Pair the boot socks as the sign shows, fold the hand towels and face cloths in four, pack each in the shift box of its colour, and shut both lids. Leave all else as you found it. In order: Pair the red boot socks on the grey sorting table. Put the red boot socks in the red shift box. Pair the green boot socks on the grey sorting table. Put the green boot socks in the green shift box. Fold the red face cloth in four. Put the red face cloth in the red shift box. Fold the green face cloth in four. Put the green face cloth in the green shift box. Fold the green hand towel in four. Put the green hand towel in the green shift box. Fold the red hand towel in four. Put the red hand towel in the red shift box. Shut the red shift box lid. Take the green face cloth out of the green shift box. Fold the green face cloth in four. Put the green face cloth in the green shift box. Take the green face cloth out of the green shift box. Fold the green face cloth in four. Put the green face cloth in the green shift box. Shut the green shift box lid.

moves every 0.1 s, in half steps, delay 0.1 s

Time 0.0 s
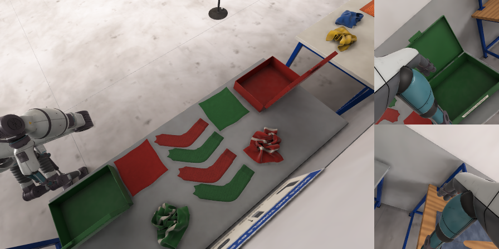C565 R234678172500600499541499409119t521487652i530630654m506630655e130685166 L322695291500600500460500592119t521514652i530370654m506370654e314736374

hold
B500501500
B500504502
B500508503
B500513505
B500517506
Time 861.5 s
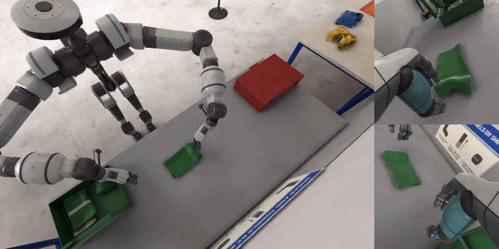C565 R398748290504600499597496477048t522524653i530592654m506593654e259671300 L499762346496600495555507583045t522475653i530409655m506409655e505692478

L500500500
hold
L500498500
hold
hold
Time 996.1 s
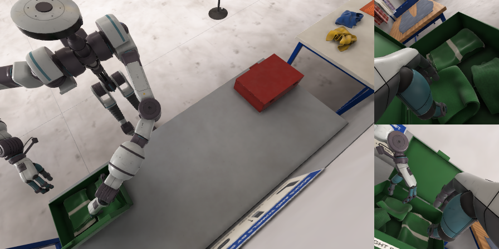C565 R302727282525591466554458427044t521525653i530590655m506591655e186657386 L361771255498600499580502560058t521481653i530403655m506403654e433702369

hold
L500502500
hold
hold
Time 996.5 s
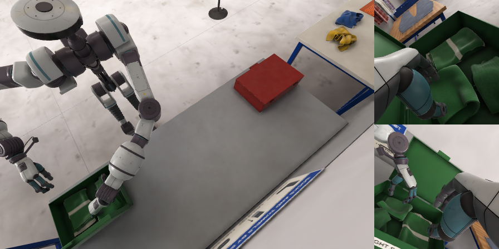C565 R302727282525591466554458427044t521525653i530590655m506591655e186657386 L361771255498600499580502560058t521481653i530403655m506403654e433702369

L500506500
L500514500e500502500
L498524500498500500500e498508502
L498526498498500502500e496514503
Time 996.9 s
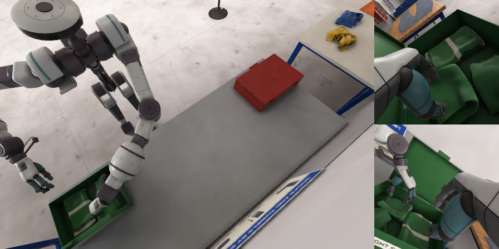C565 R302727282525591466554458427044t521525653i530590655m506591655e186657386 L361774255498600499580502560058t521481653i530403655m506403654e433703369

L498526500
L498524500498500502500
L498518500
L500512500
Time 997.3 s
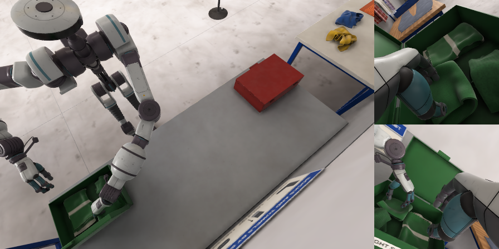C565 R302727282525591466554458427044t521525653i530590655m506591655e186657386 L361779255497600498580504560058t521481653i530403655m506403654e432707369

L500506500
hold
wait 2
L500500500
L500504500
